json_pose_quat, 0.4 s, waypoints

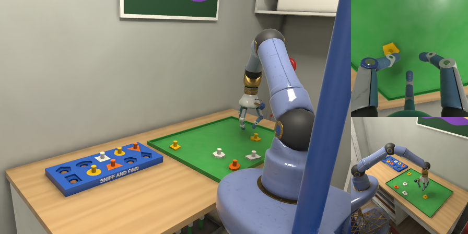R 466 -404 86, -1 -1 -100, 78 63 -1, 46, tips 0 -31 146, 27 16 147, -27 16 146. Base. Camera -253 738 553, 68 -66 -32, -68 -73 5
{"arm": {"position": [0.466, -0.404, 0.086], "rotation": [0.002, -0.430, -0.903, 0.004], "gripper": 0.046, "thumb": [0.000, -0.031, 0.146], "index": [0.027, 0.016, 0.147], "middle": [-0.027, 0.016, 0.146]}, "base": [0.000, 0.000, 0.000]}

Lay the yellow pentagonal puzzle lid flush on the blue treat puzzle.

{"arm": {"position": [0.447, -0.460, 0.066], "rotation": [0.002, -0.426, -0.905, 0.004], "index": [0.027, 0.016, 0.146], "middle": [-0.027, 0.015, 0.146]}}
